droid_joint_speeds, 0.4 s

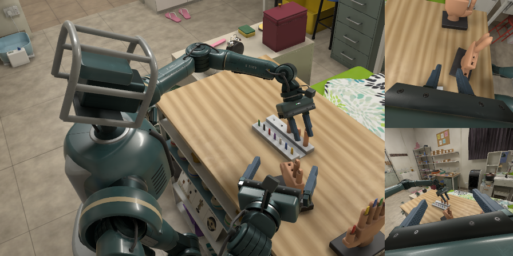R joints 50 85 -23 125 -39 34 -41, 411 -196 1241, 50 86 -7, 86 -49 13, 110. L joints 89 47 -91 78 -63 61 -50, 580 185 958, 18 -58 -80, -96 -29 -1, 36. Torso joints 363. Base. Camera 242 -760 1878, -1 75 -66, 99 -7 -10

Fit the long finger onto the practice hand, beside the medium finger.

[0.02, -0.01, 0.00, 0.00, -0.02, 0.01, 0.02, 0.00, -0.10, 0.03, -0.04, -0.57, 0.18, 0.05, -0.38, 0.67, -0.003, 0.000, 0.000, 0.000]
